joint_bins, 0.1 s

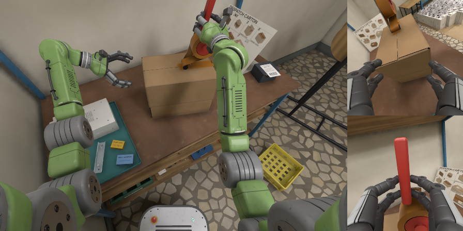R joints -5 -3 68 65 20 -47 110, 743 -119 453, 99 17 -1, 17 -96 -24, 16, tips 18 -16 147, 18 16 146, -18 18 146, -18 -14 145. L joints 21 29 46 36 107 -131 36, 662 199 278, 26 -79 -55, -92 -3 -40, 100, tips 18 58 147, 18 -58 147, -18 -58 147, -18 58 147. Torso joints 667. Base. Head 0 55. Camera 106 0 743, 57 0 -82, 0 -100 0

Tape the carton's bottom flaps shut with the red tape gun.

128 128 128 128 128 128 128 2 128 128 128 128 128 128 129 128 129 128 128 128 130 116 128 141 131 133 106 221 128 132 128 128 124 128 128 124 128 128 133 128 128 128 128 128 128 128
